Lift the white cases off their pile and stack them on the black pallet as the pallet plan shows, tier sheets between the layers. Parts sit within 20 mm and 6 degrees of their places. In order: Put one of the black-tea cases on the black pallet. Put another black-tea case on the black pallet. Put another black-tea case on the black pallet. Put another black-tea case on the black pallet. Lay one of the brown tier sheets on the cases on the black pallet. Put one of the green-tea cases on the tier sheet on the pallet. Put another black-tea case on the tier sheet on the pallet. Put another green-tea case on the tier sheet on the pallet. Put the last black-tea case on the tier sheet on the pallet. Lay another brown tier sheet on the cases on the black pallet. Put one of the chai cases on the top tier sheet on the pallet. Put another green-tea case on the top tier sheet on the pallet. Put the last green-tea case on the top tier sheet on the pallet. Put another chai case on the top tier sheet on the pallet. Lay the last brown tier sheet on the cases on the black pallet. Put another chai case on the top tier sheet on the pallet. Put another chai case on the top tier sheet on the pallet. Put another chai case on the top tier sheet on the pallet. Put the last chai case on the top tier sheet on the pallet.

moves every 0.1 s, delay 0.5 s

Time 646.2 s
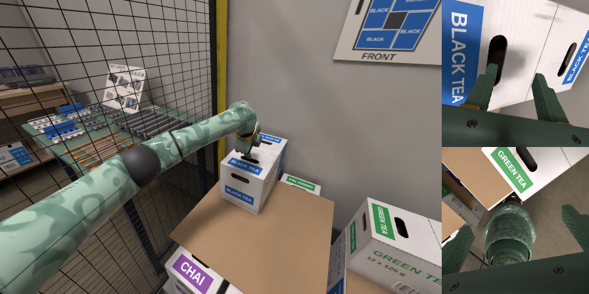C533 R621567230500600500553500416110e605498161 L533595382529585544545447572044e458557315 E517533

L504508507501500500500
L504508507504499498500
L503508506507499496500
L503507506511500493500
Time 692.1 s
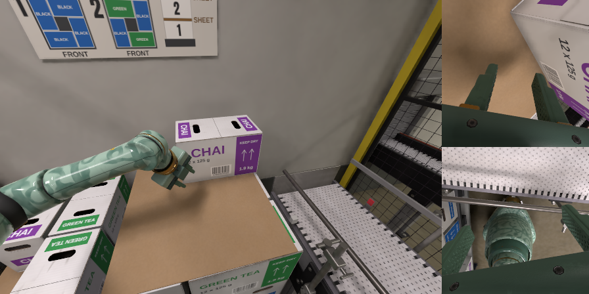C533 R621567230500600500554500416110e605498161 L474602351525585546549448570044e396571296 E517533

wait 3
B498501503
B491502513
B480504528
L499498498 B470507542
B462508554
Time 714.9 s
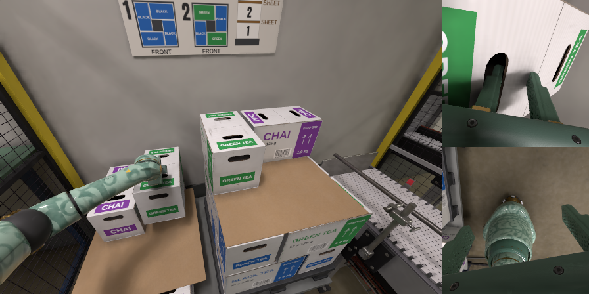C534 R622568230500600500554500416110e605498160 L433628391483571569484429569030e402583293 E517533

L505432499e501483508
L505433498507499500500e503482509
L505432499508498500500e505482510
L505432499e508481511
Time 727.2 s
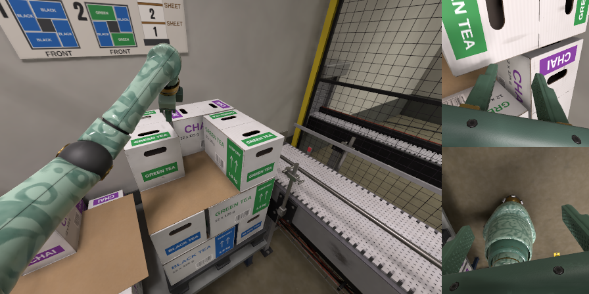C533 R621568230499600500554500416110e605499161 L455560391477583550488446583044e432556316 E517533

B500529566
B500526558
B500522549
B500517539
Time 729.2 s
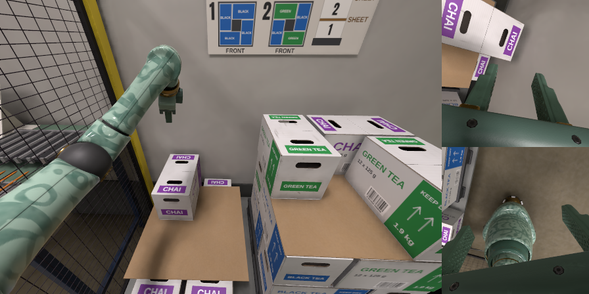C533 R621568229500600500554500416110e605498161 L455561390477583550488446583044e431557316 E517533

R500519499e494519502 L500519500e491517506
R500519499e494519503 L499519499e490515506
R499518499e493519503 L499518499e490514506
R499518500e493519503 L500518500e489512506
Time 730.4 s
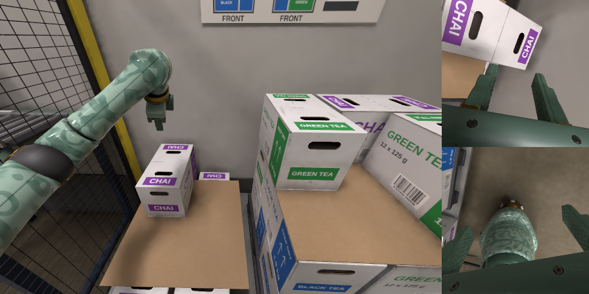C533 R617568215500600499554499416110e594497149 L451562376477584550488447584044e416553309 E517533

hold
hold
hold
L500502500
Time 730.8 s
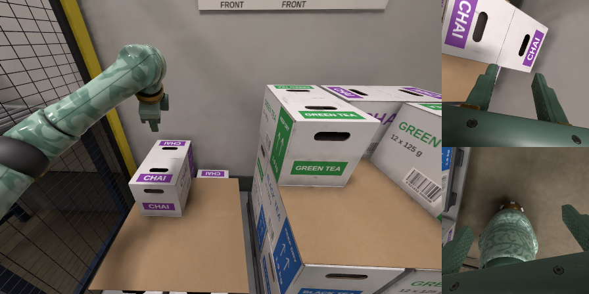C533 R615566210500600499554499416110e590500143 L449559371477584550488447584044e409546306 E517533

L497508500500502500500
L495519501500504501500
L492534502499505501500
L491545502499506501500
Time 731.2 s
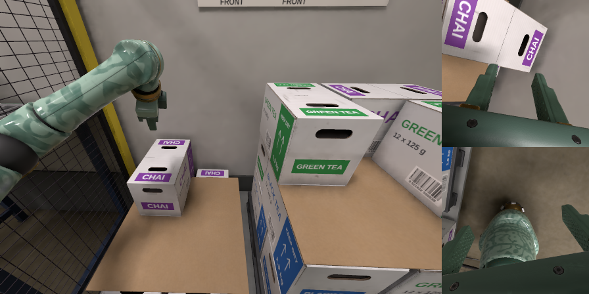C533 R615565209500600500553500415110e590501142 L449558370477583551488446583044e408543305 E517533

L489551502500507502500
L490552502500507502500
L491550503500506501500
L492547505499504501500
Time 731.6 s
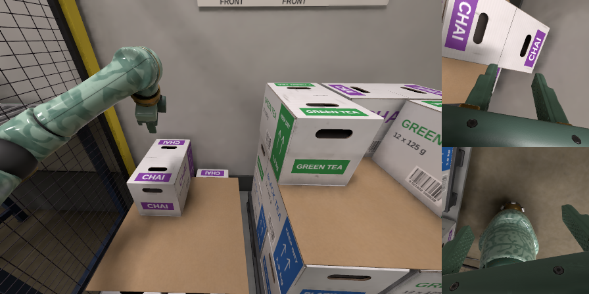C533 R615566209500600500553500416110e590501142 L448562370478583551491446584044e406546304 E517533

L492539508500503501500
L494531512
L495522512
L497515511
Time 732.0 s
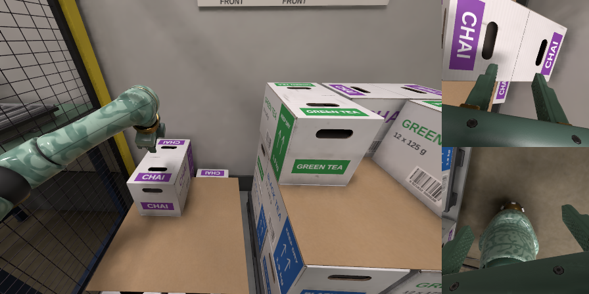C533 R615565209500600500554500416110e590501142 L444583371481583552500447585044e400558299 E517533

L498508506
hold
hold
hold
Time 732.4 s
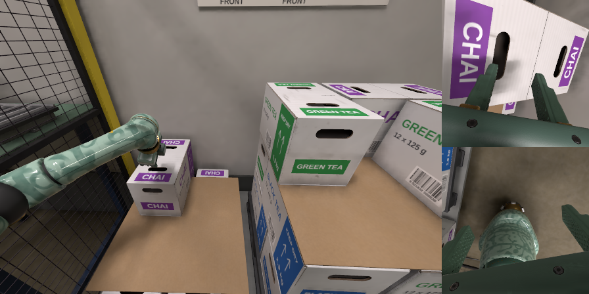C533 R615565209500600500553500416110e590501142 L441600375482583553504447585044e399565296 E517533

L500503504499499499500
L499507508499498499500
L499510509500498499500
L498510508
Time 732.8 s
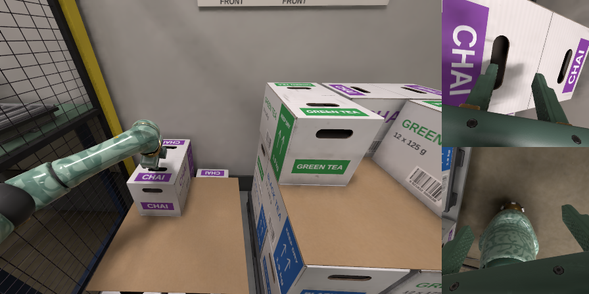C533 R615566209500600500553500415110e590501142 L440604378482583553504447585044e400567296 E517533

L497510507
L498510507
L498509508
L497508509501500500500
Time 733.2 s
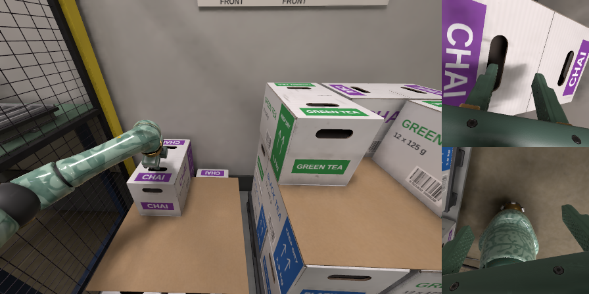C533 R615566209500600500553500416110e590501142 L439607380482584552502448585044e401567297 E517533

L497508508504500500500
L497508507508500500500
L497507507513500500500
L498504505516500500496
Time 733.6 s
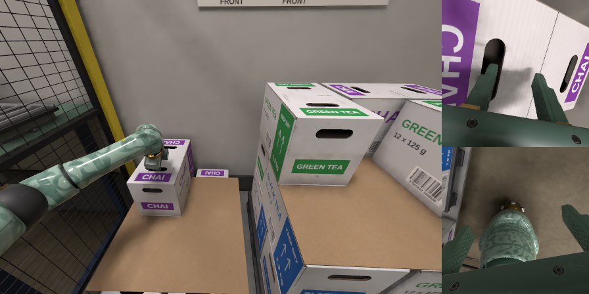C533 R615566209500600500553500416110e590501142 L439611383482584552502447585044e404569298 E517533

L500500502516500499500
L500497501513500499496
L500498500507500500500
L500498501504500500496
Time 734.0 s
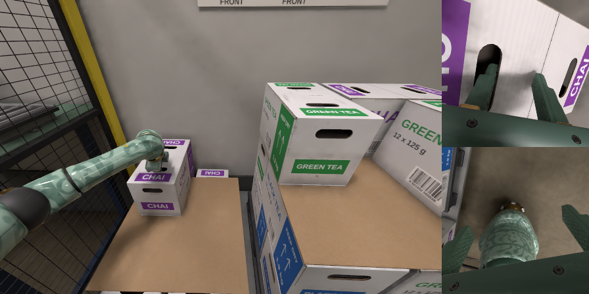C533 R615566209500600500553500415110e590501142 L437615387482579558502441581044e404571297 E517533

hold
L500497501503500499496
hold
hold
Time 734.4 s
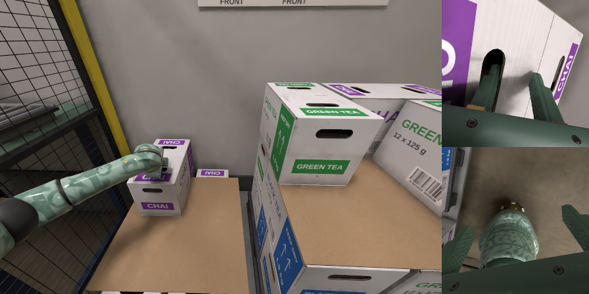C533 R615566209500600500553500416110e590501142 L437615388482567572502427569037e400574293 E517533

L500491501
L500484500
L500476498
L500469495
L500468494
L500469493
L500478495
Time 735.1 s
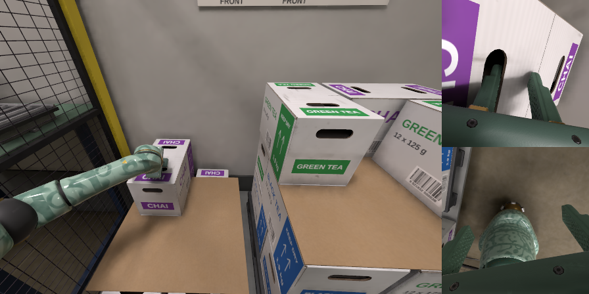C533 R615565209500600500553500416110e590501142 L437615387482567572502427568033e400574293 E517533

L500485498506500500506
hold
hold
hold
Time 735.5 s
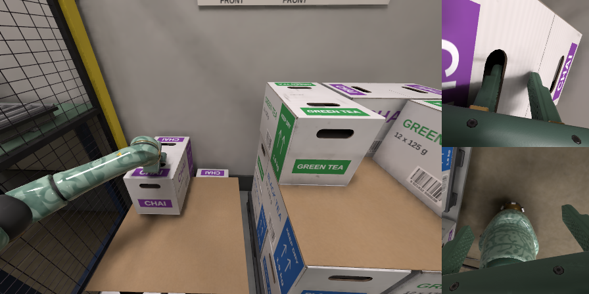C534 R615565209500600500553500415110e590501141 L437608385482569570501429570033e398571293 E517533

hold
hold
hold
hold
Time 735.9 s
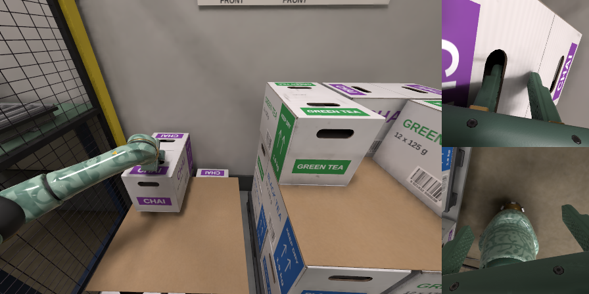C534 R615565209500600500553500416110e590501141 L437605384483567572501427568033e397570292 E517533

B499500499
B492497490
B479493473
B465488456
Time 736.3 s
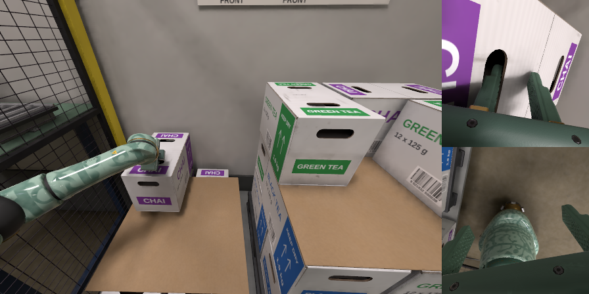C534 R615565209500600500553500416110e590501141 L437605384483567572501427569033e397570292 E517533

B456486443
B453485439
B455486443
B463488454
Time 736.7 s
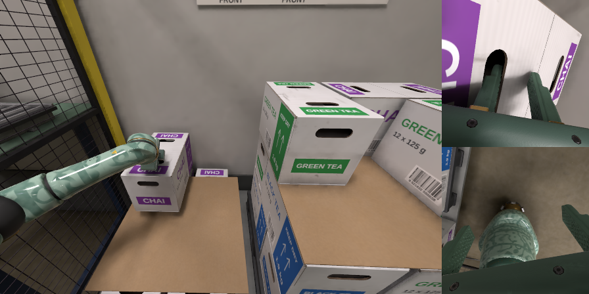C534 R615565209500600500554500416110e590501139 L437605384482567572501427568033e398570291 E517533

B476491470
hold
hold
hold
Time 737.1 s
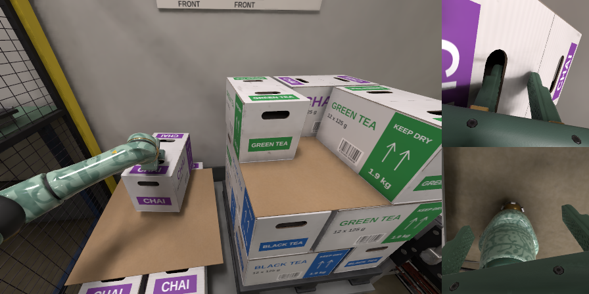C534 R615566209500600500553500415110e590501141 L437604384483568572501427569033e397570292 E517533

hold
hold
L501492499505500499500
L500494499505499500500
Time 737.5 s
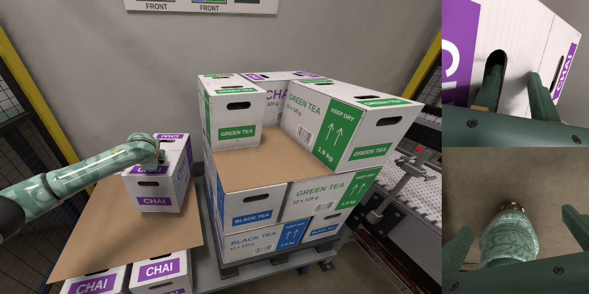C533 R615566209500600500553501416110e590501142 L437604384483568572501428569033e396570293 E517533

hold
L501492497504500500500
hold
L500492497503501500500
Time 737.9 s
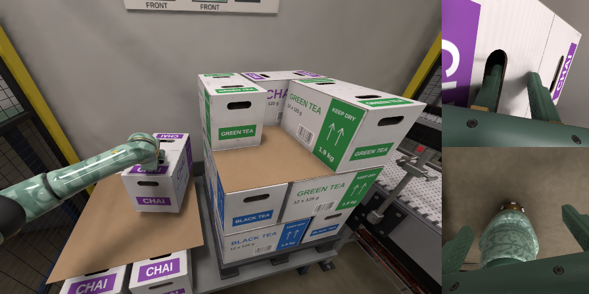C534 R615565209500600500553500415110e590501141 L437604384483568572502427569032e397570292 E517533

L498487494502502501500
L496477493503505500500
L493463494506509499500
L492458492506513500500
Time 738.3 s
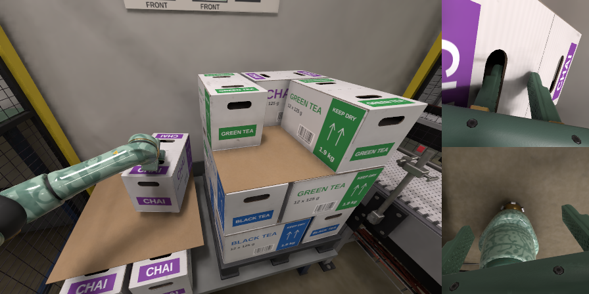C534 R615565209500600500553500416110e590501141 L437605384482567572501427568032e397570292 E517533

L490457491505515501500
L490458493505516500500
L489460493505517500500
L490462492505516500500
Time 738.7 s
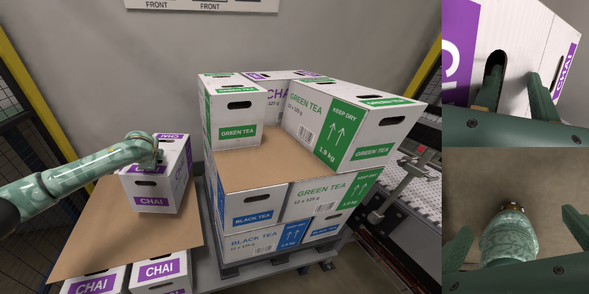C534 R615565209500600500553500416110e590501141 L437603383484569571504429570032e394568291 E517533

L490462493505515500500
L492463493505515499500
L494463492505516498500
L495464491505516498500
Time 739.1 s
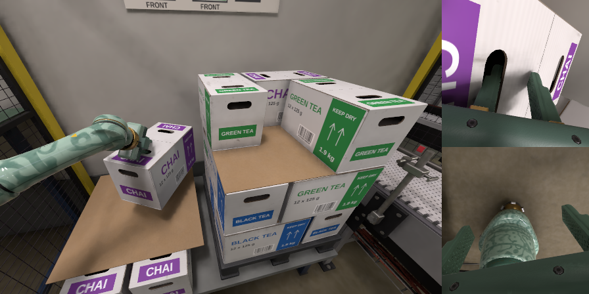C534 R615565209500600500553500416110e590501141 L433587380504568573520428566033e384559284 E517533

L496465490504516498500
L497465490505515498500
L498464488505515497500
L499464485505516497500
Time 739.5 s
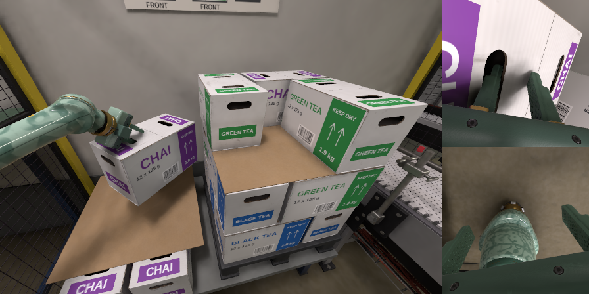C534 R615565209500600500553500416110e590501141 L429575377524568569539428558033e379552279 E517533

L500464483504516496500
L502464482504516496500
L503464481504516495500
L505464479504516495500
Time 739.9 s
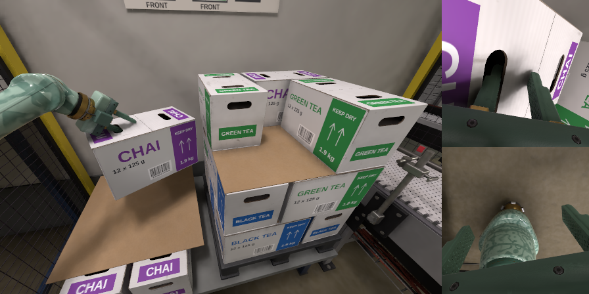C534 R615565209500600500553500416110e590501141 L427563373543569559553428545033e377549277 E517533

L508463477504517495500
L512463475503517495500
L518463473502517494500
L527464472503517493500
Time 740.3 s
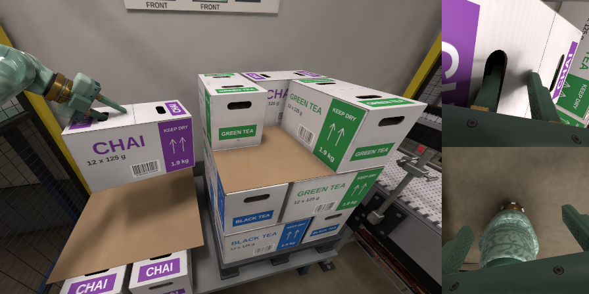C534 R615565209500600500553500416110e590501141 L427551366556569545564429529033e378547279 E517533

L537468470503515494500
L544473471502512495500
L550479474501508495500
L553484478499506495500
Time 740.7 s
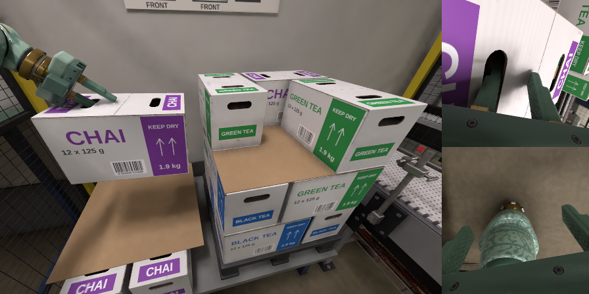C534 R615565209500600500553500416110e590501141 L429539357566570528570429512033e382544284 E517533

L555488483499503496500e516499515
L555489487498500497500e519496517
L555489491498497496500e523497519
L555490493497496496500e528496521
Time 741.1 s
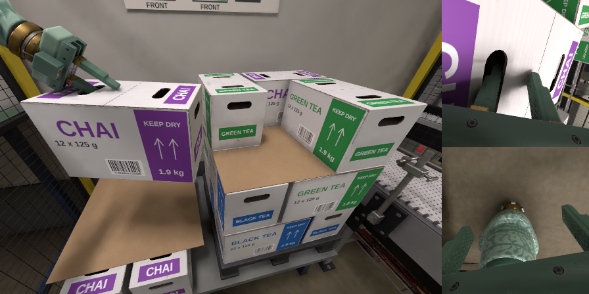C534 R615565209500600500553500415110e590501141 L440530347572568516569428496033e385541288 E517533

L555492495498496497500e531495521
L555493497498495497500e533494520
L555494500498494497500e536493519
L555494502498493497500e539493518
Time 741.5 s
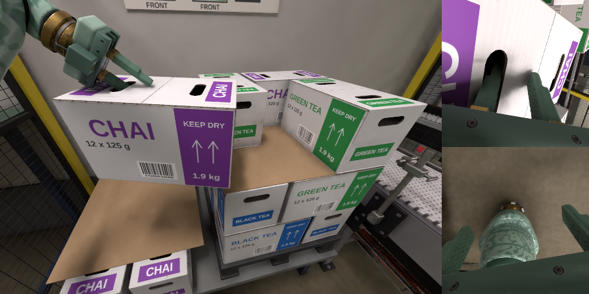C534 R615565209500600500553500416110e590501141 L465526340573567515568427492033e391540294 E517533

L554495504499492497500e540493516
L552498506498492497500e540493513
L548499507498493497500e539494510
L542500506499494497500e534495507
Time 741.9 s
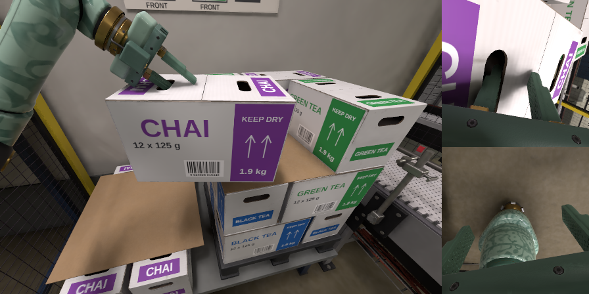C534 R615566209500600500553500416110e590501141 L485525339572566521568427498033e404538302 E517533

L531499503499495497500
L519498501499496497500
L508495498
L502493497501500497500
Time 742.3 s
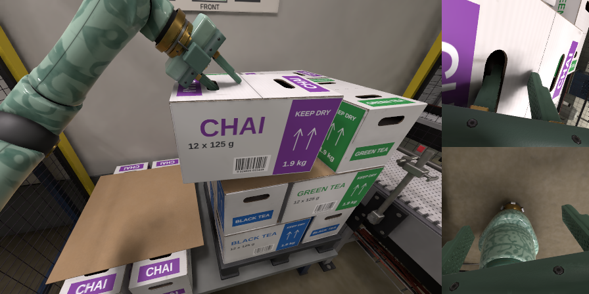C534 R615565209500600500554500416110e590501141 L511526343568566531567427509033e420535309 E517533

hold
L499493498501500495500
L499493498500500495500
L499493497500500495500
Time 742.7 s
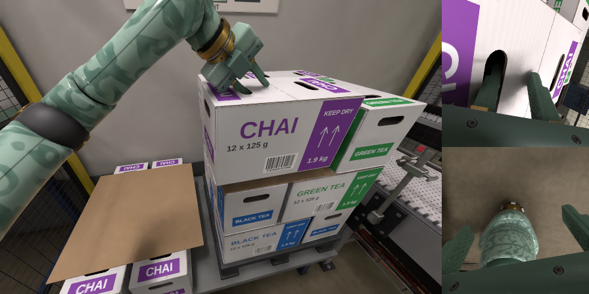C534 R615566209500600500554500416110e590501141 L525528346565567536567427516033e432533311 E517533

hold
hold
L499493498501500496500
hold
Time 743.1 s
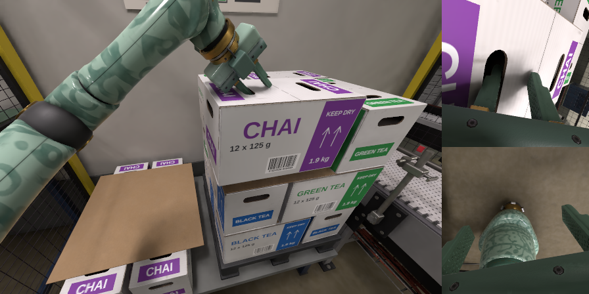C534 R615566209500600500553500415110e590501141 L526529346565567535566427516032e433533311 E517533

L501497499501501495500
L504503501
L508508503500501497500
L509510504500501497500
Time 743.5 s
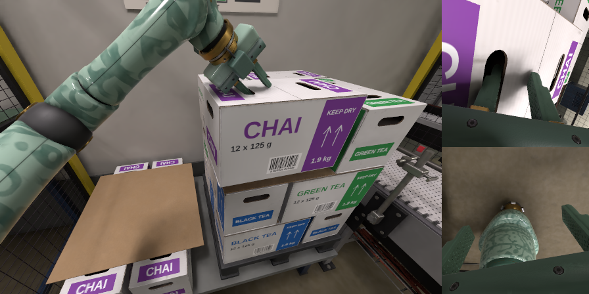C534 R615566209500600500553500416110e590501141 L526529346566567535566426517032e433534311 E517533

L507509502
L503507500
L499505498
L499502497
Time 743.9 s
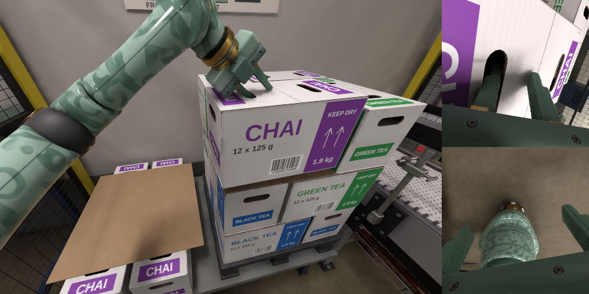C534 R615566209500600500553500416110e590501141 L528531347568565534564425516032e433536312 E517533

L499500497
L499500498
hold
hold
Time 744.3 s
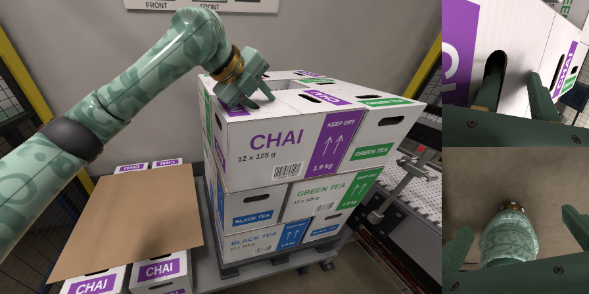C534 R615566209500600500553500416110e590501141 L531538349568566533565425516032e435540312 E517533

L501500503498500502510
L501498505496500505506
L497500505496499508500
L495497501496499510500
L490490494496500514500
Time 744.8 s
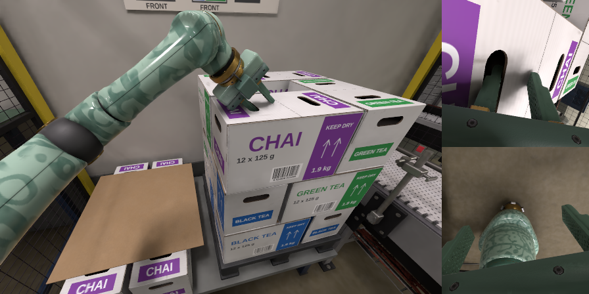C533 R615566209500600500553500416110e590501142 L530539349568566533565426515032e435541312 E517533

L485481490497501515500
L481470488498500510500
L477465487
L467471489502495500500
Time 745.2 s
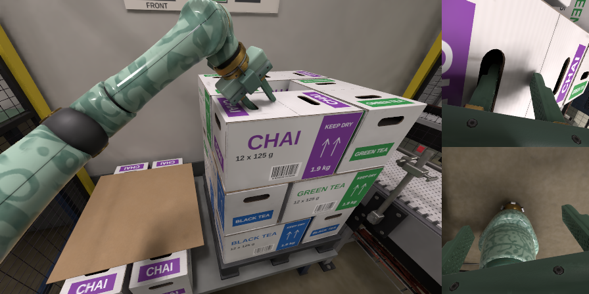C534 R615566209500600500554500416110e590501141 L530539351560574529572434519039e439536312 E517533

L458483492506490497500
L453495495508487495500
L453504496509486494500
L457514497510485494500
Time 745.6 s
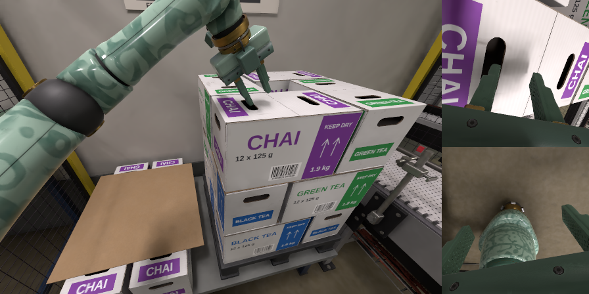C533 R615566209500600500553500415110e590501142 L524529347548584526582446521038e442525311 E517533

L461521498510485494500
L466528499509485494500
L471534500509485494500
L479541500510485494500
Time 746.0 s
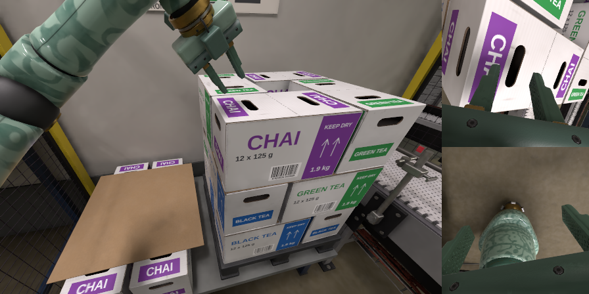C533 R615566209500600500553500416110e590501142 L507523344548578541575440527038e426522308 E517533

L486547500510486494500
L494551500509486494500
L499552499509486494500
L503552496509486494500
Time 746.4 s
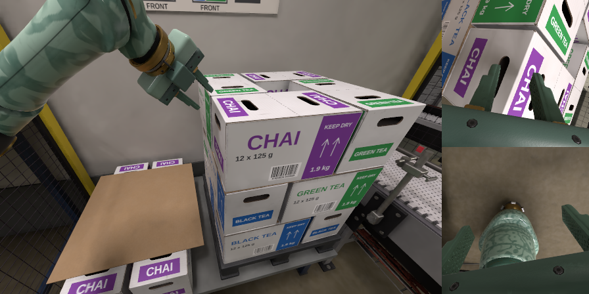C533 R615566209500600500553500416110e590501142 L491533344543565562562428533038e406531303 E517533

L505551493509487494500
L505550489509487494500
L504549485509487494500
L504548481509488495500e525547498
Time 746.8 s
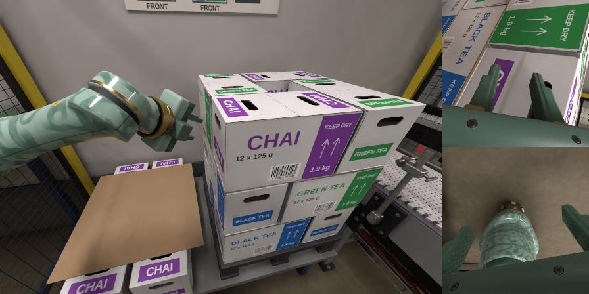C533 R615566209500600500553500416110e590501142 L486554344533552579547419534038e398543299 E517533

L504548479508488495500e527550493
L505547477508488495500e528553486
L506547475508488495500e528553479
L506546473508488495500e527551473
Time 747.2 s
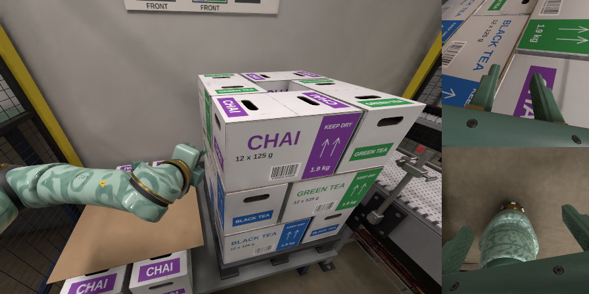C533 R615566209500600500553500416110e590501142 L488576340521538590533411530038e404560301 E517533

L507546473508489495500
L508545472507489495500
L508545472507489495506
L510545472507490496500e526538454
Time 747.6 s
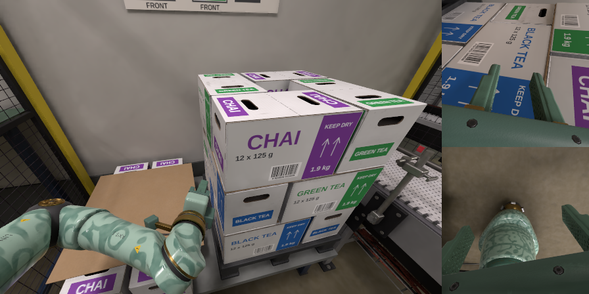C533 R615565209500600500553500416110e590501142 L490596331507526596522405524038e415581298 E517533

L511546473507490496511e528533453
L511546476506490496500
L510544479505492496512
L508536485504494497500
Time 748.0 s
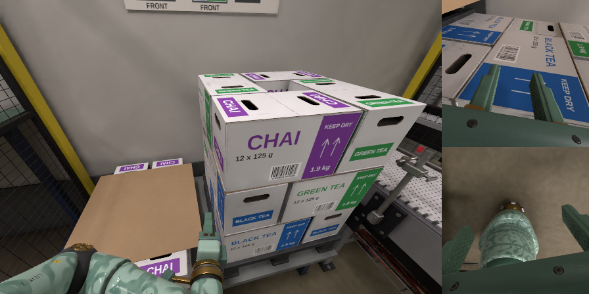C533 R615566209500600500553500416110e590501142 L493616319492515599511402516038e426601285 E517533

L505525491502496498500
L502513497501498499500
hold
hold
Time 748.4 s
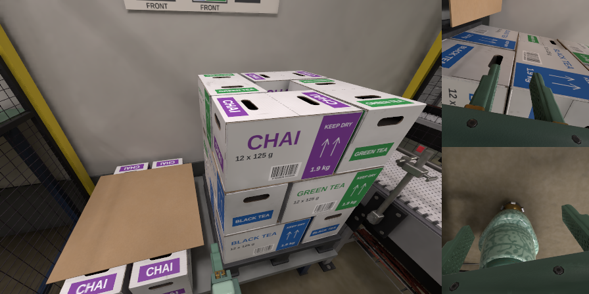C533 R615565209500600500554500416110e590501142 L497633310479506598504400507038e438615266 E517533

hold
hold
hold
L501500500
